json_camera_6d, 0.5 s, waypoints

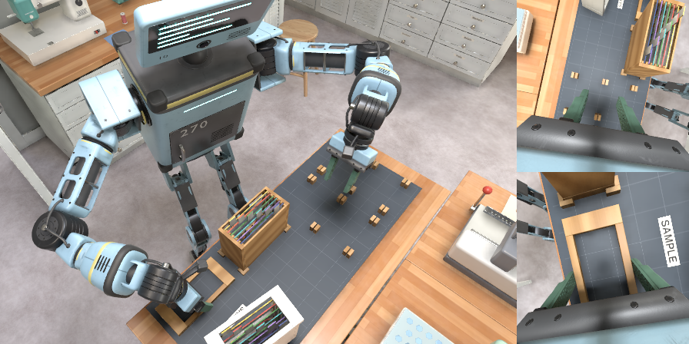R -170 327 994, 23 39 89, 74 53 -43, 97. L 210 26 978, -23 79 56, -74 -52 43, 51. Base. Camera 1004, 0 -62 -78
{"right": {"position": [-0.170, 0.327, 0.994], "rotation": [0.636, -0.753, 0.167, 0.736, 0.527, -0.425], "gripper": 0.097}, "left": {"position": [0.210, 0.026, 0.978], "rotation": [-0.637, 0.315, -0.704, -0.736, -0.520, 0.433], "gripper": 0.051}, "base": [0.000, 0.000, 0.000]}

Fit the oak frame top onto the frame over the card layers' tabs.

{"right": {"position": [-0.171, 0.298, 0.958], "rotation": [0.636, -0.753, 0.167, 0.736, 0.527, -0.426], "gripper": 0.087}, "left": {"position": [0.210, 0.026, 0.978], "rotation": [-0.637, 0.315, -0.704, -0.736, -0.520, 0.433], "gripper": 0.051}, "base": [0.000, 0.000, 0.000]}
